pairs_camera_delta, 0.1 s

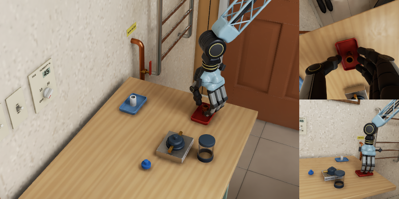R 224 21 1671, 0 79 61, 70 44 -57, 45, tips 0 -34 176, 30 32 178, 0 35 179, -30 33 178. Camera 1083, 0 -79 -61

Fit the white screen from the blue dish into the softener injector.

position x=-17 y=-24 z=-14 grip=+9 thumb thumb_x=+0 thumb_y=-5 thumb_z=+0 index index_x=+0 index_y=+5 index_z=+0 middle middle_x=+0 middle_y=+4 middle_z=+0 ring ring_x=+0 ring_y=+5 ring_z=+0
